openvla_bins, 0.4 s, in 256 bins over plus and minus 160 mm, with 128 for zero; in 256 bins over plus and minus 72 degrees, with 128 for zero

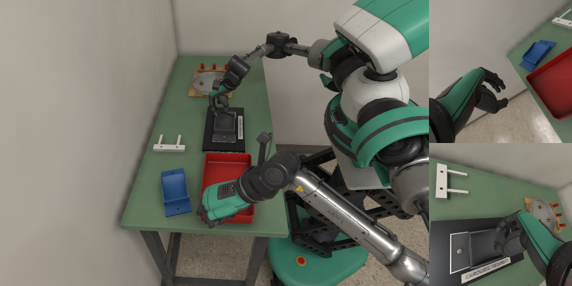R 25 -117 993, 16 81 57, -73 -29 61, 24, tips 15 28 124, 24 65 125, 5 70 126, -10 41 66, -22 39 60. L 13 166 578, 2 71 70, 100 4 -7, 21, tips 15 -29 124, 24 -65 125, 6 -64 125, -10 -40 66, -22 -39 60. Base. Camera 695, -2 -71 -71

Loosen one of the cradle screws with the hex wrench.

127 127 126 144 174 185 58 128 128 128 128 128 128 129 125 127 128 128 128 128 128 128 128 128 128 128 128 128 55 128 128 128 128 128 128 128 128 128 128 128 128 128 128 128 128 128 128
